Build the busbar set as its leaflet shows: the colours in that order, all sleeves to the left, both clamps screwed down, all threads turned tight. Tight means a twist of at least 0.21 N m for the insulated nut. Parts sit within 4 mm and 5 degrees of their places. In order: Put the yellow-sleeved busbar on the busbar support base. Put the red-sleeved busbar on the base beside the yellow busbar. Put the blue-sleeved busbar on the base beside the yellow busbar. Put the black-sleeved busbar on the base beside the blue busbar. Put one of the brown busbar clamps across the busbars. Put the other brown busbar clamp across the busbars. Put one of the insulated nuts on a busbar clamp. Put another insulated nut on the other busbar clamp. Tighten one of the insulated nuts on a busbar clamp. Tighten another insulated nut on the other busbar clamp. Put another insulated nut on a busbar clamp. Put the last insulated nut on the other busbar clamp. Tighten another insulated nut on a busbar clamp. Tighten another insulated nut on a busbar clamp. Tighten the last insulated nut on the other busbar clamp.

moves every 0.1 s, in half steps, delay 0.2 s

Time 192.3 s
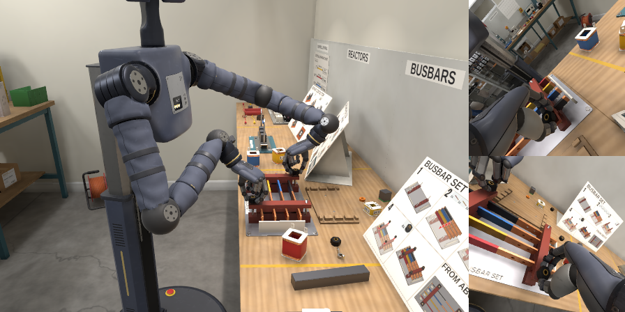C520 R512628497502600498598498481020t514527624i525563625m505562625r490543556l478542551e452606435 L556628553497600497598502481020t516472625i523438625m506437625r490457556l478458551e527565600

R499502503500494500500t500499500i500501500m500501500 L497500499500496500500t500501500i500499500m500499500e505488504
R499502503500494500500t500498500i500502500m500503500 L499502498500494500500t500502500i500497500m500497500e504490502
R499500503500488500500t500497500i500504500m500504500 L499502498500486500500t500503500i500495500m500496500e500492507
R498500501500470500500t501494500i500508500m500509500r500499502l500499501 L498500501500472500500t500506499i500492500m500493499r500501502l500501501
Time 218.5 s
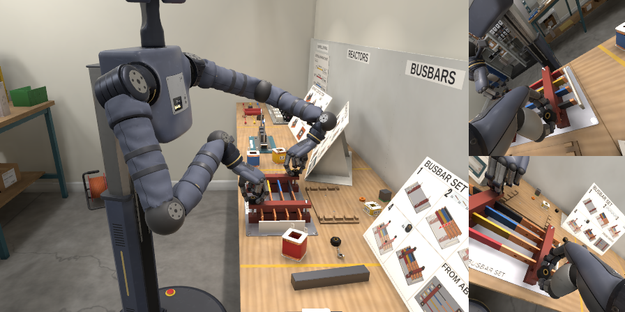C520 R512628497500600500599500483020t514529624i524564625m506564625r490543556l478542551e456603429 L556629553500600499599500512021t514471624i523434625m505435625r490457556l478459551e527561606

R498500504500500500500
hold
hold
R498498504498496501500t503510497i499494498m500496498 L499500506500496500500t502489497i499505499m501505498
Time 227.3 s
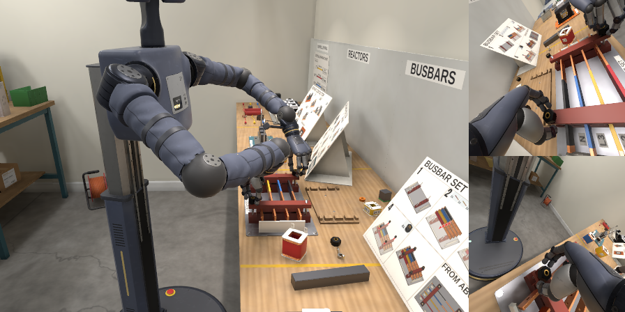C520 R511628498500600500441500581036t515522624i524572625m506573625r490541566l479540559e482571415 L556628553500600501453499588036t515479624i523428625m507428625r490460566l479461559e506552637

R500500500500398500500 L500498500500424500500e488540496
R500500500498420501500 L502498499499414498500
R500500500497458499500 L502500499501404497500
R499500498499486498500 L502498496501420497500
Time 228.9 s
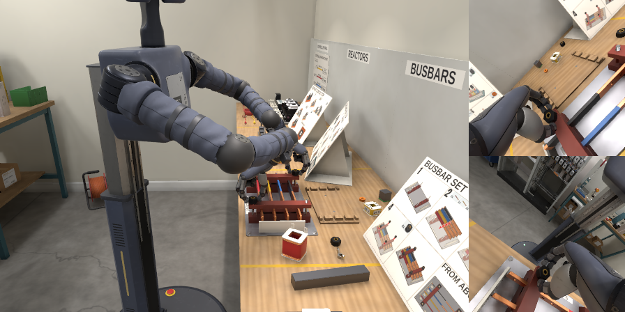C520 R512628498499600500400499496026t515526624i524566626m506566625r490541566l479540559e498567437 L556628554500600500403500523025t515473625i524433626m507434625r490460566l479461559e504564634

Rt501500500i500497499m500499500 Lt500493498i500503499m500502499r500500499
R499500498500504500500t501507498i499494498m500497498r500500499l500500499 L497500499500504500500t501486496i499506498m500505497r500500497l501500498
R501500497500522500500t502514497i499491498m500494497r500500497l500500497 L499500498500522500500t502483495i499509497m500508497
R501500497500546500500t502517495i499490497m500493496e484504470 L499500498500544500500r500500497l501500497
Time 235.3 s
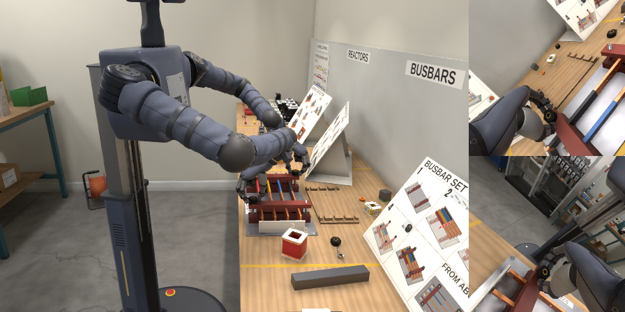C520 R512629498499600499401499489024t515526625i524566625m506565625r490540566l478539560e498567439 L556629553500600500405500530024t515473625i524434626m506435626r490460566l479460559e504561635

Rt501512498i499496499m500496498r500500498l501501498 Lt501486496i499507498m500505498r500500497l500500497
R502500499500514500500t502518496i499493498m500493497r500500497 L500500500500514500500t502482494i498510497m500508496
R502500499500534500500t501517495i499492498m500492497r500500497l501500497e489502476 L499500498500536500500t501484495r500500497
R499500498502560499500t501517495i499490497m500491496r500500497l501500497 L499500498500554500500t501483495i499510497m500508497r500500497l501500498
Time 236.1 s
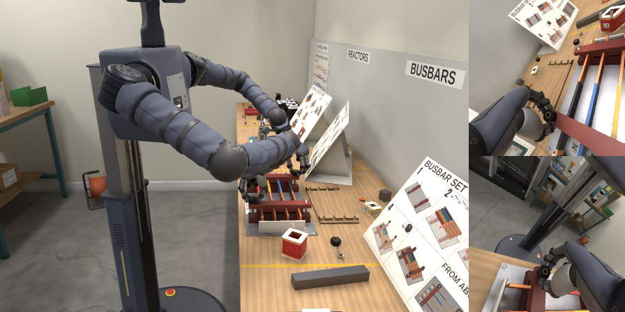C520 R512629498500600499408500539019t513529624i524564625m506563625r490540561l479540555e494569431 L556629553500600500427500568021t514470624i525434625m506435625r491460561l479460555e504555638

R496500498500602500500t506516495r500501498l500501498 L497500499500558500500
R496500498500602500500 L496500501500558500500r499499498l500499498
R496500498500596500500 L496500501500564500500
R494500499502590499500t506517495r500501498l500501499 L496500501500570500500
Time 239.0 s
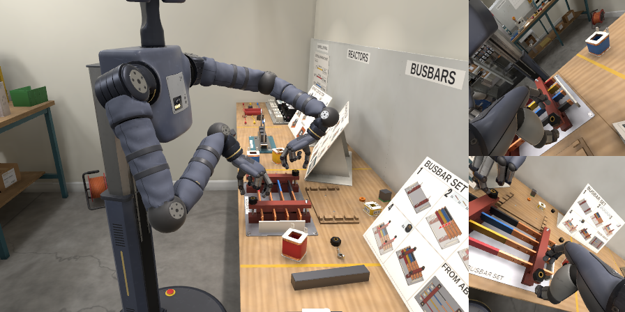C520 R514620497500600500599500484057t515512624i524582625m506585625r490541560l478540555e458604433 L556620554500600499600500498056t515488624i524417626m506418625r490459561l479461555e530551604

R608490442500478500500m500498500r500499504e532456452 L517490525488430503500r500499503
R614498440500476500500r500500502 L509496528487430502500r500500502l501500502
R613500438502476499500r500500501l500500501 L498496533484430501500e443496587
R612498437502478499500 L485492542481430501500r500501501l500500502e428488597
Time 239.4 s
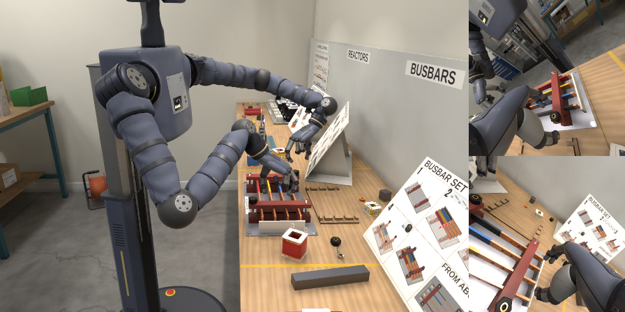C520 R533617487499600499600501498057t515511624i524583625m506583625r490540565l479539559e464597426 L559616558500600491591504541057t515489624i524417626m506417625r490458564l478461557e526550614

R612498437501478497500 L471492553478432500500r500501501
R608508442501478497500 L454486567476432500500
R598526446499478498500 L433480579474434498500
R573548458499484498500 L417472588476438497500r500500501
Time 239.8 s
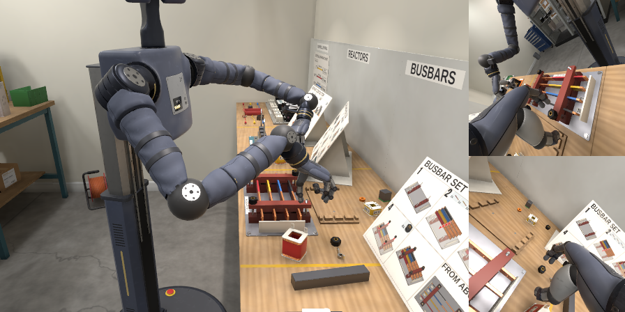C520 R561617472499600500598501518057t515511624i523583625m506583625r490540566l479539560e474586421 L554614569509597477552515584057t515489624i524417626m506417625r490460565l478461559e503547640

R538570477501492497500 L409462590480444499500
R512578489 L417446580491448504500
R501568497 L435428565504450509500
R499546498 L465420538515454519500
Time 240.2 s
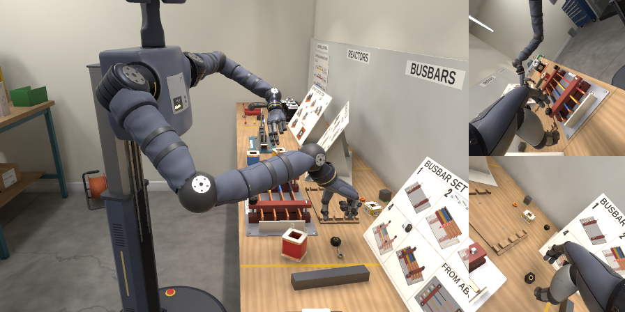C520 R572630466500600500597500525057t515511624i523583625m506583625r490540566l479539560e477586424 L536605588522593471511527596057t516489624i524417626m506417625r490460566l478461560e470529655

R500524500 L503424508523462528500
R501510502 L528432488526468531500
L537446483522474529500
L530460484516480523500
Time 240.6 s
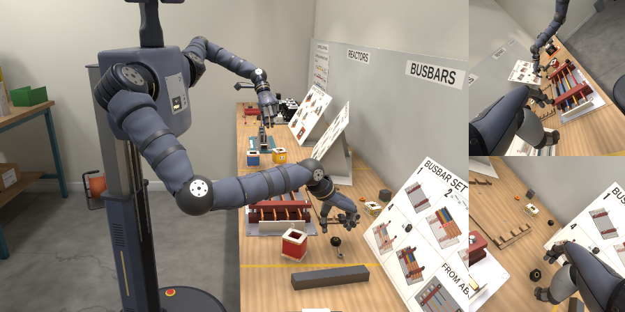C520 R572636465500600500597500525057t515511624i523583625m506583625r490540566l479539560e476588425 L533588592511599492479511597057t516489624i524417626m506417625r490460566l478461560e461517655

L516478492509486513500
L503492498
hold
hold
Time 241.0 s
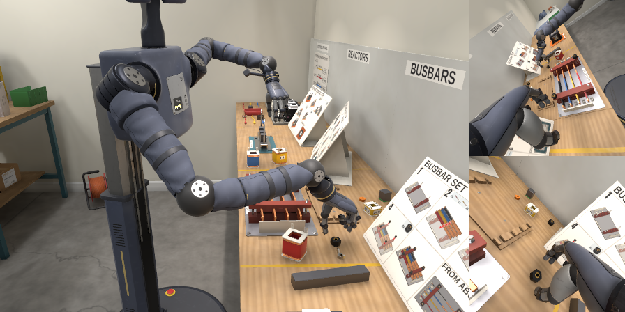C520 R572637466500600500597500525057t515511624i523583625m506583625r490540566l479539560e476588425 L537583590500600500468500595057t516489624i524417626m506417625r490460566l478461560e466519655

hold
R502504499t500501500i500499500
R502520499t500505500i500495500m500495500
R500538500500498500500
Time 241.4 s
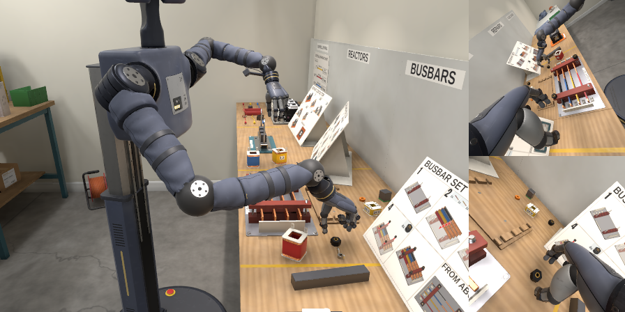C520 R572637466500600500597500525057t515511624i523583625m506583625r490540566l479539560e476588425 L537583590500600500468500595057t516489624i524417626m506417625r490460566l478461560e466520655

R500546500t500505500i500495500m500495500 L500498500
R502542499t500504500i500495500m500495500
R502526499t500504500i500495500m500495500
R500508500500500500500t500504500i500495500m500495500
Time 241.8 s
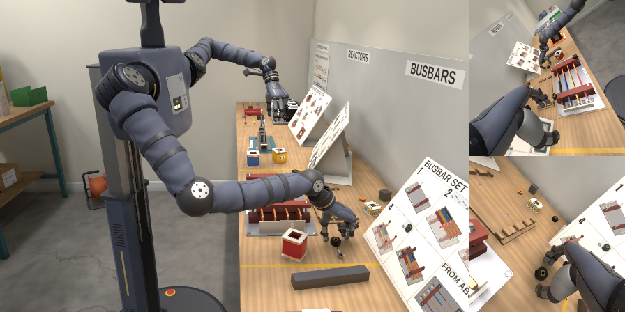C520 R572645466500600500597500526046t515516624i523577625m506577625r490540566l479539560e476590427 L537583591500600500468500595057t516489624i524417626m506417625r490460566l478461560e466520655

Rt500504500i500495500m500495500
R500498500t500504500i500495500m500495500
Rt500504500i500495500m500495500
Rt500504500i500495500m500495500
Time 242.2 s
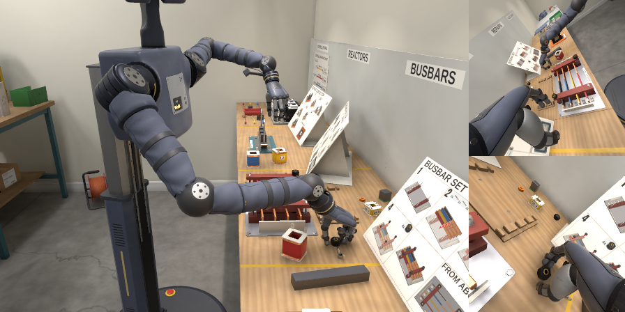C520 R572647466500600500597500526035t515521624i523570625m506571625r490540566l479539560e476591428 L537583591500600500468500595057t516489624i524417626m506417625r490460566l478461560e466520655

Rt500504500i500495500m500495500
Rt500504500i500494500m500495500
Rt500499500i500494500m500495500
Rt500504499i500498499m500499499
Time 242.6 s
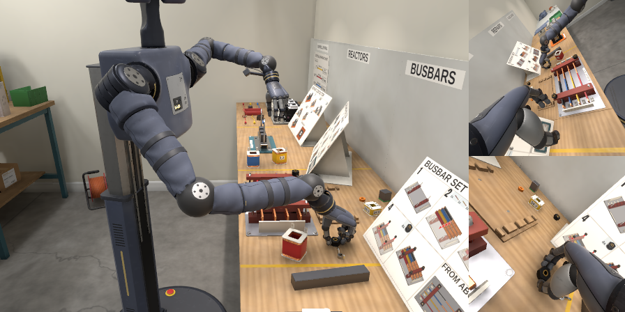C520 R572647465500600500597500526025t515525624i524565626m506565625r490540566l479539560e476590428 L537583590500600500468500595057t516489624i524417626m506417625r490460566l478461560e466520655

Rt501512497i499497498m500498498r500500498l500500498
Rt502518496i499496498m500496498r500500497l501500497
Ri499493498m500494498r500500497
R500494500i499491497m500492497r500500497l501501497
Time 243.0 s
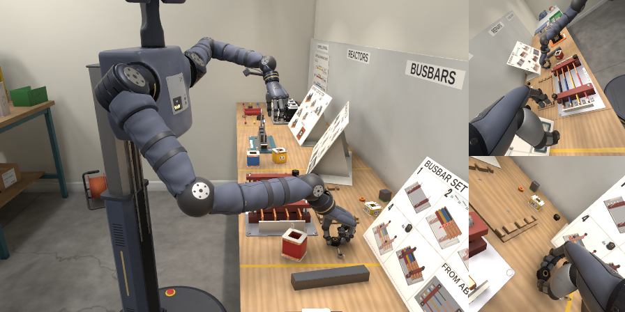C520 R572647465500600500597500526022t515527624i524564625m506564625r490540564l479539558e476590428 L537583590500600500468500595057t516489624i524417626m506417625r490460566l478461560e466520655

R500472500r500500497
R500446500r500500497l500500498e507480481
R500418500t502515496i499492498r500500497l500500498
R499400498
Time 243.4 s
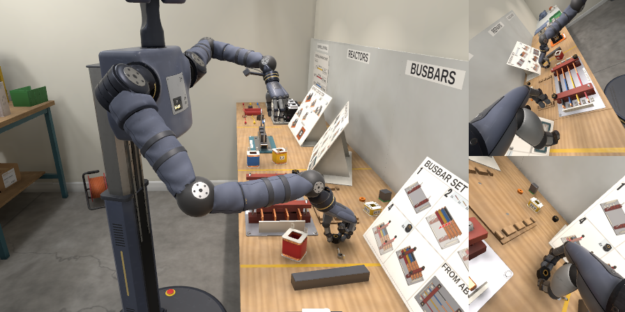C520 R572641466500600500597500526022t515527624i524563625m506563625r490540560l479540555e476589426 L537583591500600500468500595057t516489624i524417626m506417625r490460566l478461560e466519655

R500392500r500501498l500501498
R500392500
R501392502
R500392500r499501498l500501498
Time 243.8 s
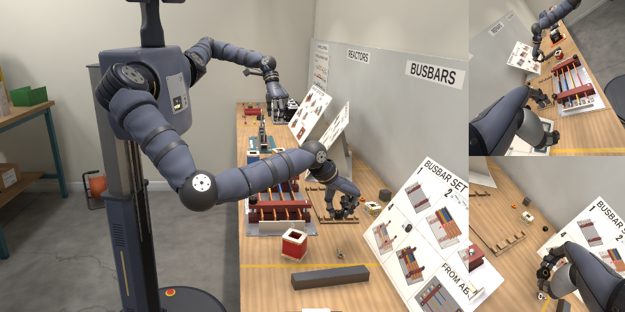C520 R572621466500600500597500526022t515527624i524563625m506563625r490541558l479540553e478584423 L537583590500600500468500595057t516489624i524417626m506417625r490460566l478461560e466519655

R500392500
R500392500
R500392500r500502499
R499392498e530442494
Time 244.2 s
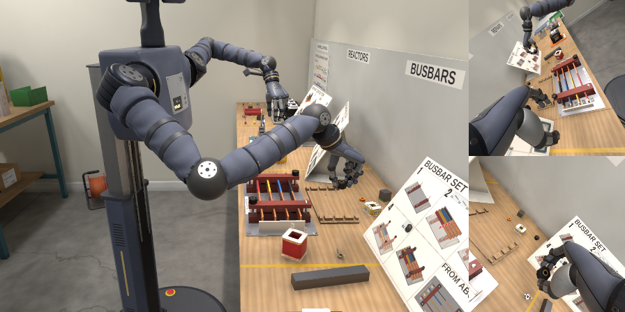C520 R572597466500600500597500526022t515527624i524563625m506563625r490542556l478542551e483575420 L537583590500600500468500595057t516489624i524417626m506417625r490460566l478461560e466519655

R482396488501496502500
R460408474501492502500
R429440452500488500500
R405474434500484500500
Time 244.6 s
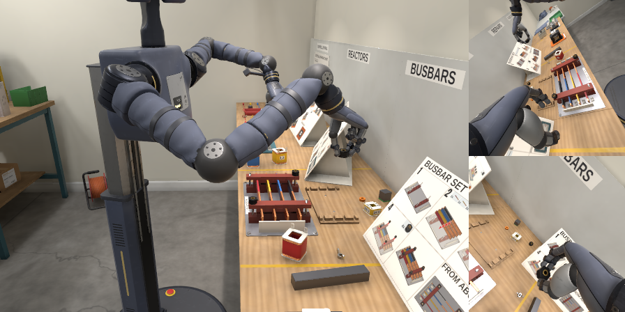C520 R570573464500600500596500528022t515527624i524563625m506563625r490543555l478542551e489564418 L537583591500600500468500595057t516489624i524417626m506417625r490460566l478461560e466519655

R392494426501482502500
R391500424501480502500
R392502426501480502500
R391502429499480503500
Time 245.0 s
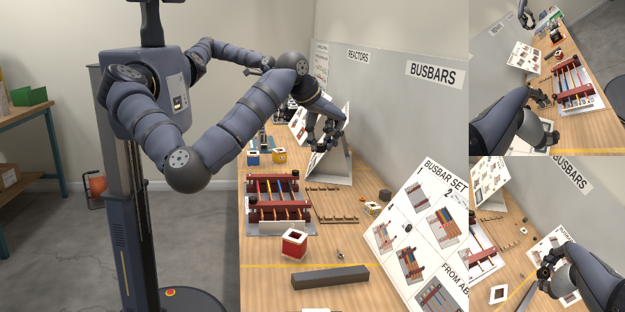C520 R549567450500600500592500539022t515527624i524563625m506563625r490543555l478542551e475563404 L537583590500600500468500595057t516489624i524417626m506417625r490460566l478461560e466519655

R391500429499480503500
R391500429501482502500
R402502433501484502500
R414502440501484502500
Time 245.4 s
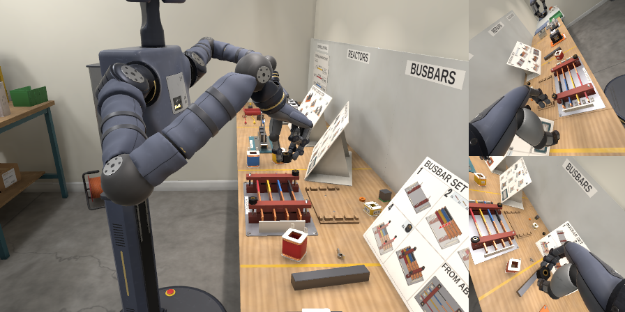C520 R522567432500600500584500554022t515527624i524563625m506563625r490543555l478542551e442560388 L537583591500600500468500595057t516489624i524417626m506417625r490460566l478461560e466519655

R428502450500486500500
R450502469500490500500e411424490
R468502481e446442498
R476502482499496503500
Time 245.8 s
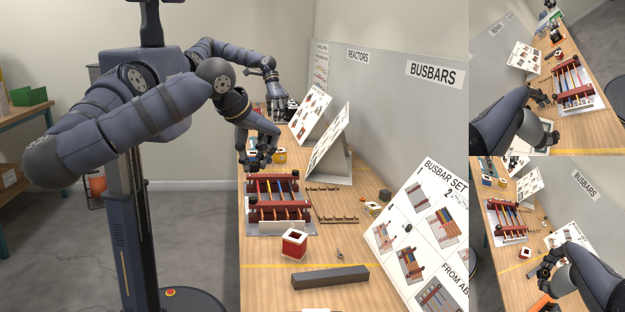C520 R507568421500600500578500562022t515527624i524563625m506563625r490543555l478542551e418546384 L537583590500600500468500595057t516489624i524417626m506417625r490460566l478461560e466519655

R476502482499494503500
R475502481500496500500
R472502480500496500500
R472502480500496500500
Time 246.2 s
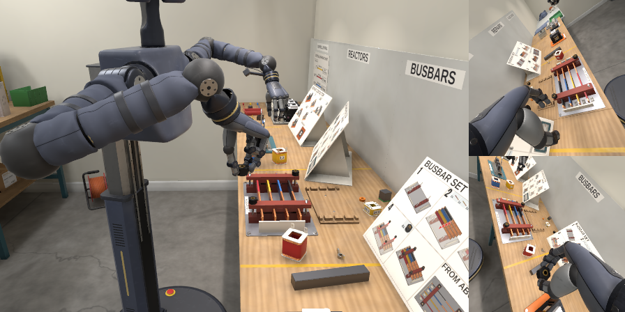C520 R501568417500600500576500565022t515527624i524563625m506563625r490543555l478542551e413549385 L537583591500600500468500595057t516489624i524417626m506417625r490460566l478461560e466519655

R470516481500494500500
R465546477499494503500t503515496
R468562478499494503500
R482560488
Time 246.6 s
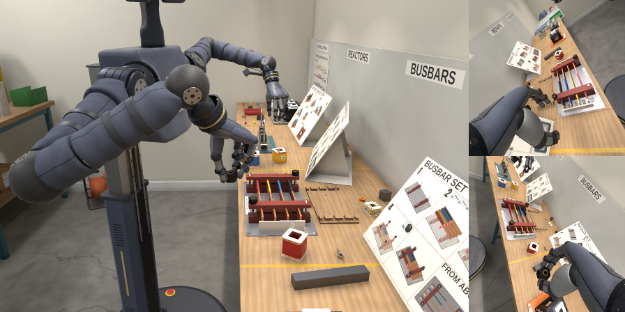C520 R494573413500600500574500568022t515527624i524563625m506563625r490543555l478542551e411563390 L537583591500600500468500595057t516489624i524417626m506417625r490460566l478461560e466519655

R496544498
R501520502
R501506502
hold
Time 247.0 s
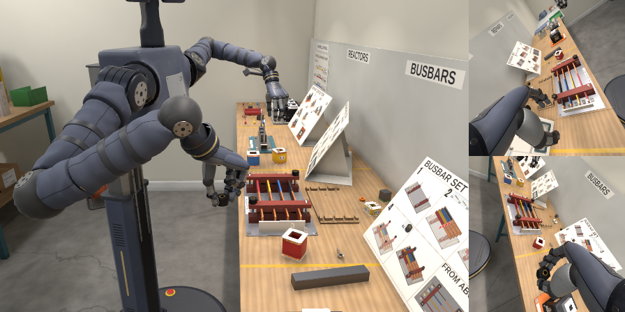C520 R492582411499600500573501569022t516527624i524563625m506563625r490543555l478542551e408570394 L537583590500600500468500595057t516489624i524417626m506417625r490460566l478461560e466519655

hold
hold
B500500498
B500500491
B500500480
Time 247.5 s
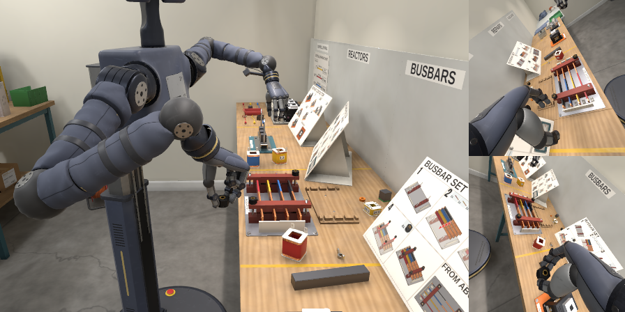C520 R492582411499600500573501569022t516527624i524563625m506563625r490543555l478542551e408570394 L537583590500600500468500595057t516489624i524417626m506417625r490460566l478461560e467519655

B500500468
R498500497 B500500457
L499500496 B500500448
B500500440
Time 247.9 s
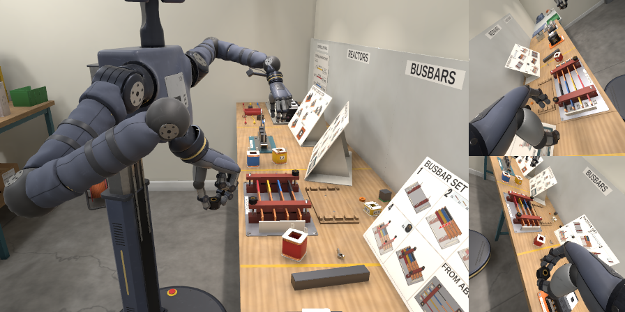C520 R486582408499600500576501565022t516527624i524563625m506563625r490543555l478542551e401570395 L541583584500600500473500596057t516489624i524417626m506417625r490460566l478461560e474519652

Rt501516496i498491497m500494498 B500500434
L500500500 B500500429
R497500499499502498500 B500500425
B500500423
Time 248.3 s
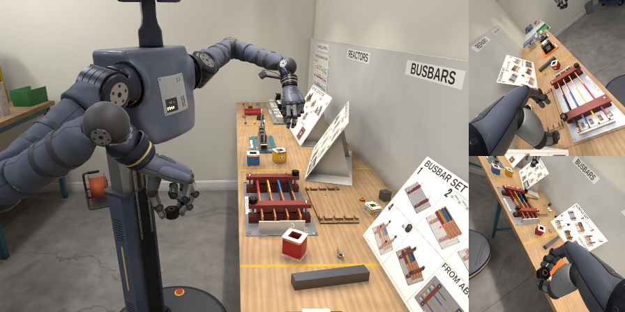C520 R460582397499600500588501548022t516527624i524563625m506563625r490543555l478542551e371570404 L551583559500600500494500600057t516489624i524417626m506417625r490460566l478461560e503519637

R498500501500500500500 L499498498 B500500423
B500500425
B500500428
B500500433
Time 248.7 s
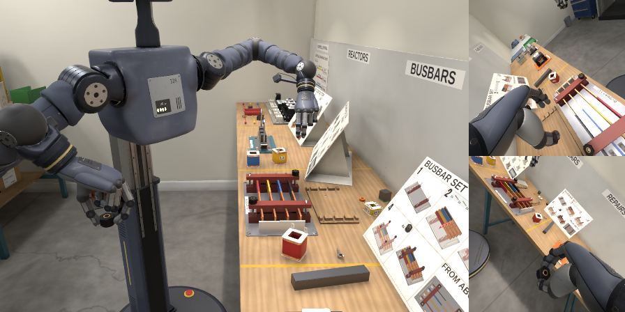C520 R429582393500600500597500525022t515527624i524563625m507563625r490543555l478542551e344571421 L555583528500600500517500598057t516489624i524417626m506417625r490460566l478461560e527520616

R500498500 B500500440
L499500503 B500500448
B500500457
R503500501 L501500502 B500500467
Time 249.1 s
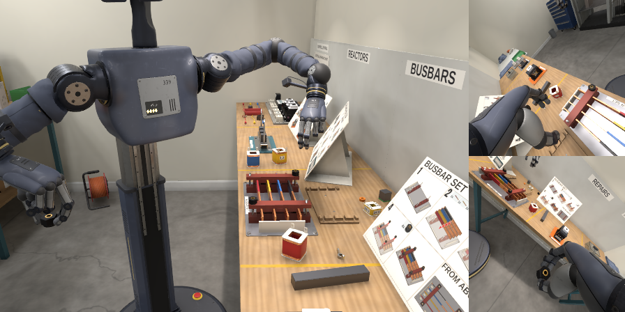C520 R403582394500600500600500505022t515527624i524563625m507563625r490543555l478542551e326571437 L553583502500600500537500593057t516489624i524417626m506417625r490460566l478461560e542519595

B500500477
L502500503 B500500489
R503498501
hold
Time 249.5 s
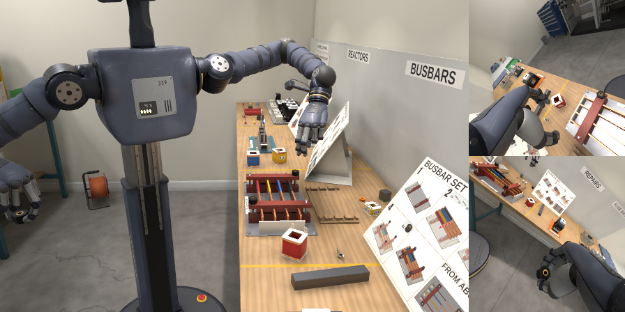C520 R391582397500600500600500496022t515527624i524563625m507563625r490543555l478542551e320571445 L551583490500600500545500589057t516489624i524417626m506417625r490460566l478461560e547519586

hold
hold
hold
L523508499500482500500
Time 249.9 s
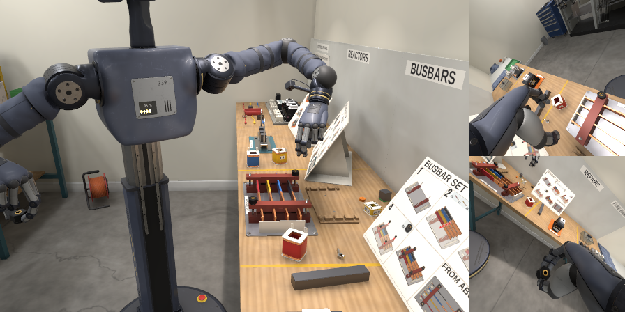C520 R392582397499600500600501496022t515527624i524563625m507563625r490543555l478542551e320571445 L551583491500600500545500589057t516489624i524417626m506417625r490460566l478461560e547519586

L549516498500462500500
L569524499500446500500
L581528498500434500500
L588530498500430500500
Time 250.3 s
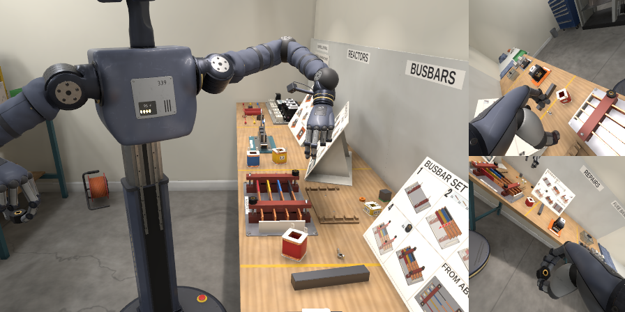C520 R392582397499600500600501496022t515527624i524563625m507563625r490543555l478542551e320571445 L560586490500600500521500598057t516489624i524417626m506417625r490460566l478461560e546517586

L590530497500430500500
L589530496499430498500
L590530497501428497500
L590530497502428499500
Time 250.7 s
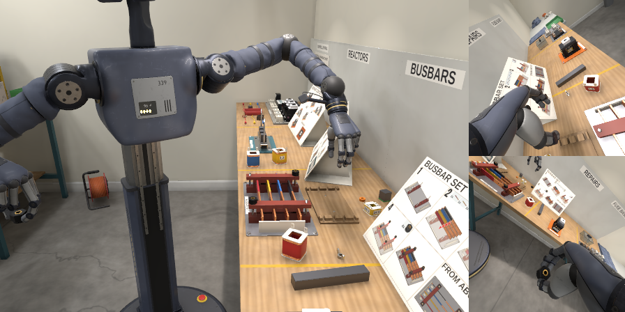C520 R392582397499600500600501496022t515527624i524563625m507563625r490543555l478542551e320571445 L580593490499600500468500595057t516489624i524417626m506417625r490460566l478461560e548517583

L590530497500430500500
L592532496499428498500
L592532496501428497500
L592530496501428497500
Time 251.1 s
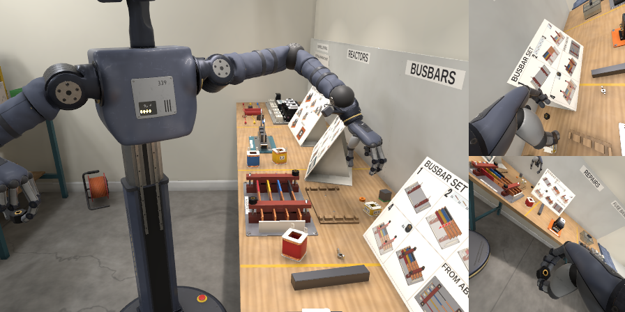C520 R392582397499600500600501496022t515527624i524563625m507563625r490543555l478542551e320571445 L599600489499600500424499565057t516489624i524417626m506417625r490460566l478461560e554528578

L592530496501428497500
L589536496502428499500
L584546496502432499500
L567566496502446499500e505570417
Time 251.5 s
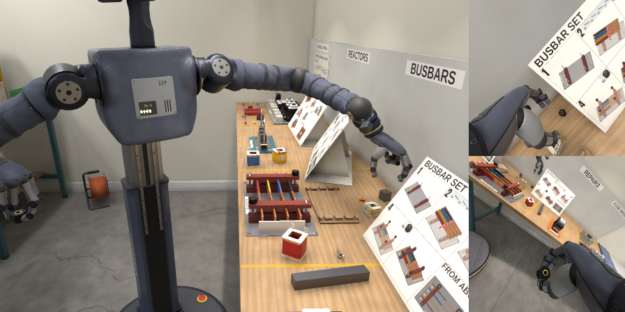C520 R392582397499600500600501496022t515527624i524563625m507563625r490543555l478542551e320571445 L617606489500600499403500523057t516489624i524417626m506417625r490460566l478461560e557544570

L545584496502462499500
L522588497502480499500
L506586498501492497500
L498572501
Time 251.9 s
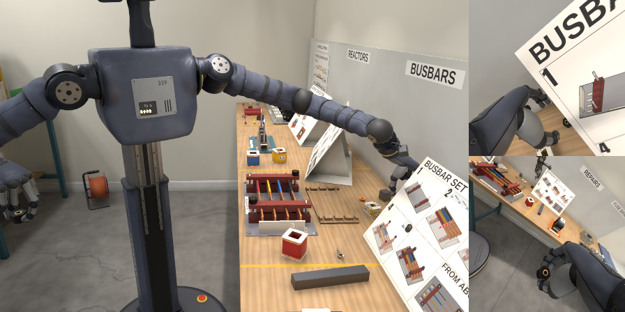C520 R392582397499600500600501496022t515527624i524563625m507563625r490543555l478542551e320571445 L630624488499600500401499487057t516489624i524417626m506417625r490460566l478461560e558563550

L498554501
L500530500
L499512498
L500502500500500500500
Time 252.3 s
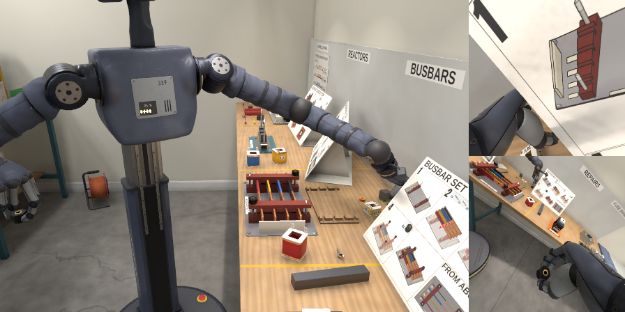C520 R392582397499600500600501496022t515527624i524563625m507563625r490543555l478542551e320570445 L630636488500600500401500486057t516489624i524417626m506417625r490460566l478461560e556568547

hold
hold
L500472500
L500442500
